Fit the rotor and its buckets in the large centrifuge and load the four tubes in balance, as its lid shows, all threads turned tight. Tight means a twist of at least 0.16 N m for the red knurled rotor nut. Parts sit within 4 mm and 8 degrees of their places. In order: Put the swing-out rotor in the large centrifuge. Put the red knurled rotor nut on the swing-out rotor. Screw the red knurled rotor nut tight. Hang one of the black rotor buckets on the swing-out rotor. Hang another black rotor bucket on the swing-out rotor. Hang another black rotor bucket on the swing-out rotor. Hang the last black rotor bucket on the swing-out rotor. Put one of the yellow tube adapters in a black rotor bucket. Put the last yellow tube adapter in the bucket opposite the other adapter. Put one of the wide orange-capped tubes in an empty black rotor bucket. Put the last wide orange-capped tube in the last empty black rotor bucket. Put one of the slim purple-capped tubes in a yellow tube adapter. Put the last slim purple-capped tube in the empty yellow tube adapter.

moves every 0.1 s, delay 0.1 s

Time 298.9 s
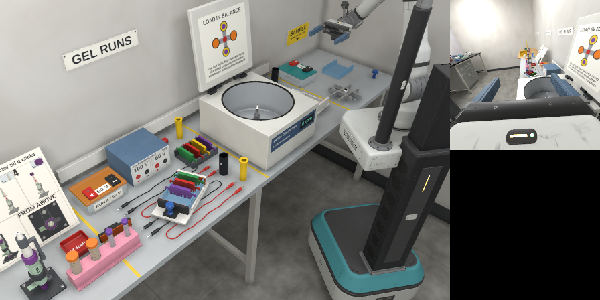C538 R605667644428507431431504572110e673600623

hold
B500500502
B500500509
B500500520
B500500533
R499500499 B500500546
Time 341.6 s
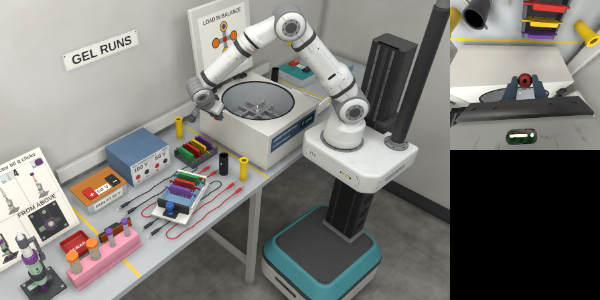C538 R501723586530579554417493556030e555617558

R539491490515495489500
R539493490515495489500
R539494490514495489500
R540496490514496489500
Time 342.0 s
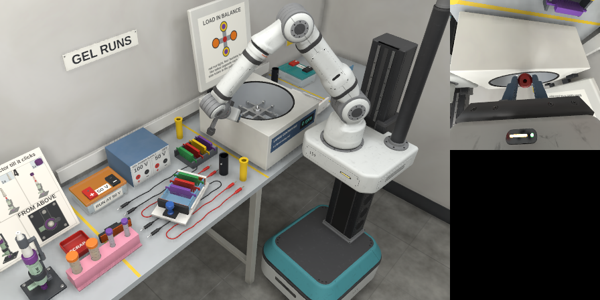C538 R516720582536562570413495549030e558616552

R541498490514496490500
R540501490511497492500
R536503490508498494500
R527506493
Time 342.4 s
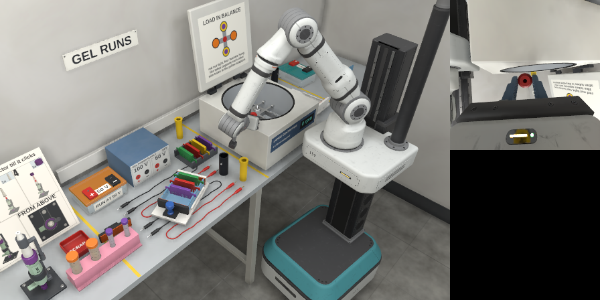C538 R533719577538542582409499542030e559616544

R516508496501500499500
R507505498
hold
hold
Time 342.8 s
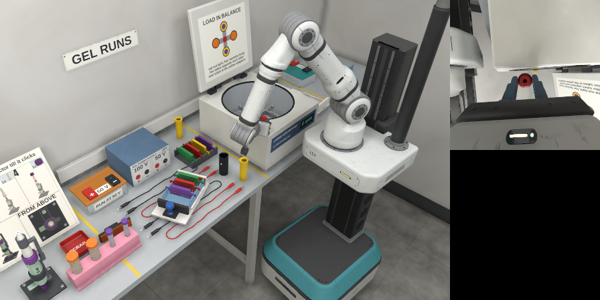C538 R541722575538538584409500542030e559617541

hold
R500501500
R500503500
R500504500
R500504500
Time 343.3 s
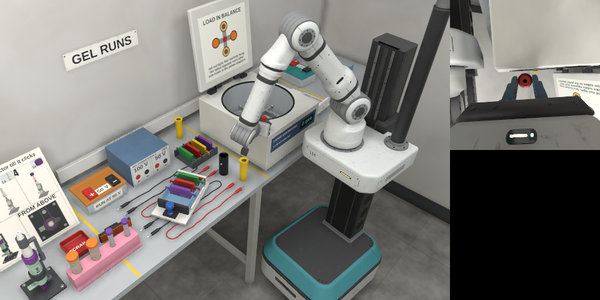C538 R541722575539538584409500542030e558618541

R500503500
R500503500
R500503500
R500503500
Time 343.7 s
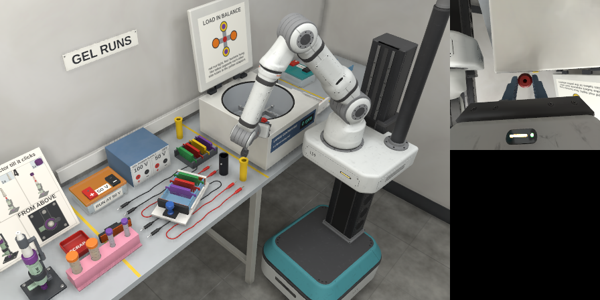C538 R541724575539538584409500542030e557619540

R500502500
R500500500 B500500500
hold
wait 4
R500500501500500500514
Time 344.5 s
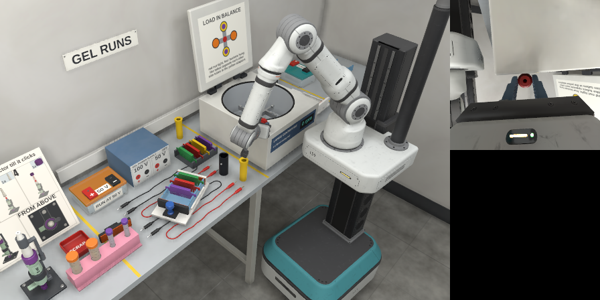C538 R541725575539538584409500542030e557619540

hold
hold
hold
R500499500499500500500
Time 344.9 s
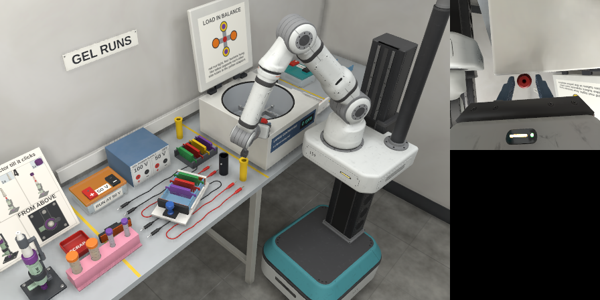C538 R541725575539538584409500542044e557619540

R500499500496500502500
R501499500492500504500
R501499501487500506500
R501499501484500507500
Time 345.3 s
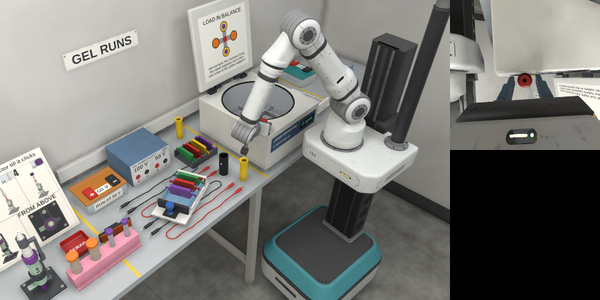C538 R541724575537546581409500542044e560616542

R501499501483500508500
R500499501483500508500
R500499501483500508500
R501500501483500507500
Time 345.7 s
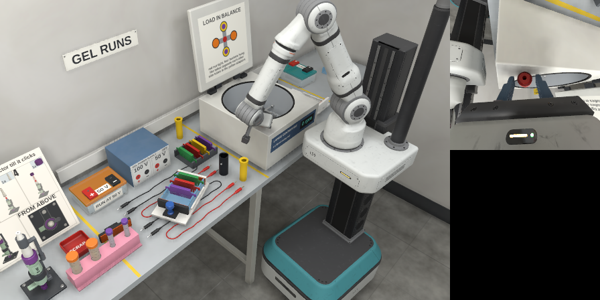C538 R541724576529571564409500541044e575605552

R501500501483500507500
R501501500483500507500
R500501500482500508500
R500501500482500508500
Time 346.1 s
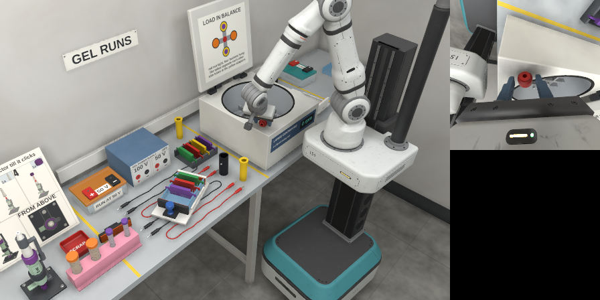C538 R542724576520588543409500541044e587600559

R500500500483501508500
R500500500483501507500
R500500499483500507500
R500500499483500508500
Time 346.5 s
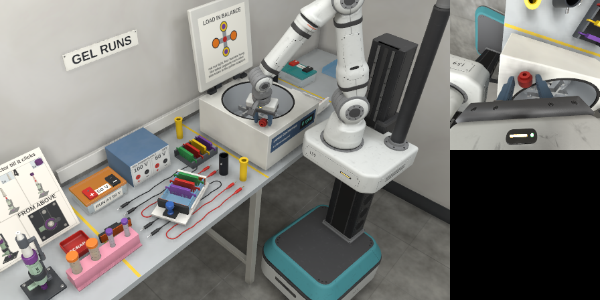C538 R542724576510598519409501541044e597597564

R500499499483500508500
R500499500484500508500
R500500500484500507500
R500500499483500507500
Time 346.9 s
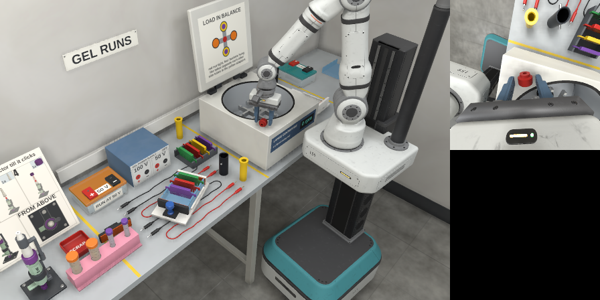C538 R542724576499600498409500542044e602596566

R499500499483500508500
R500500499483500508500
R500500499483500507500
R499500499483500507500
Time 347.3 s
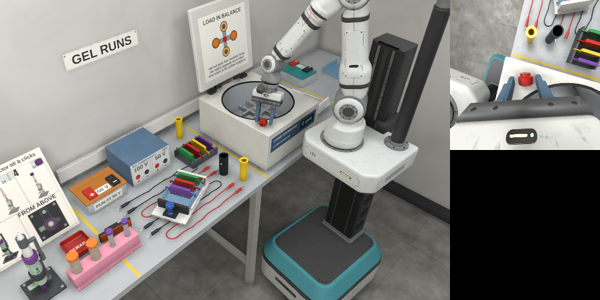C538 R542724575488596473409500542044e603596569

R499500499483500508500
R500500499483500508500
R500500499483500508500
R499500499483500508500
